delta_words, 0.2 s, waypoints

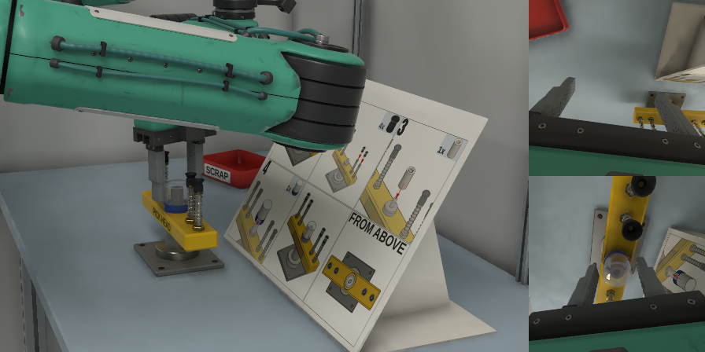R -117 355 1192, 1 100 0, 73 0 69, 52. L -44 257 1405, 0 100 0, 29 0 -96, 110. Base. Camera 460, 0 27 96, 100 -2 0

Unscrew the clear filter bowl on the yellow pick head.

R down 7 cw 1 L away 1 tipaway 0 B500500500
